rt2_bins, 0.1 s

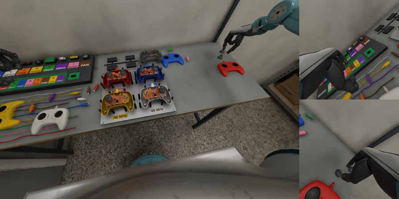R 638 -541 57, -1 0 -100, 100 0 -1, 14, tips 15 27 124, 15 67 126, 6 44 74. L 528 390 142, 0 0 -100, -100 -1 0, 28, tips 16 -17 107, 16 -77 108, 6 -43 74. Base. Camera 199 -13 400, 50 -10 -86, -19 -98 0

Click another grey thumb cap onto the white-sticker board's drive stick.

0 128 128 124 128 128 128 218 128 128 128 128 128 128 128 128 128 128 128 128 128 128 128 180 128 128 128 128 128 128 128 128 128 128 128 128
